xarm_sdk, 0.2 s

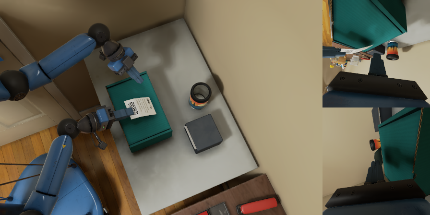R 582 -32 179, 92 -23 -31, -30 7 -95, 0. L 682 47 196, 20 -68 -71, 96 28 0, 0. Base. Camera 467 -377 1301, 19 25 -95, 81 -59 0
right.set_servo_cartesian([582.4, -31.9, 179.1, -107.8, -0.4, -103.7])
right.set_gripper_position(4)
left.set_servo_cartesian([681.6, 46.9, 196.0, 180.0, 44.8, 106.3])
left.set_gripper_position(0)
base.move(0.0, 0.0, 0.0)

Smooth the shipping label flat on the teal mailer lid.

right.set_servo_cartesian([580.1, -15.1, 173.8, -107.9, -0.2, -103.7])
right.set_gripper_position(43)
left.set_servo_cartesian([681.6, 46.6, 195.9, 180.0, 44.8, 106.2])
base.move(0.0, 0.2, 0.0)
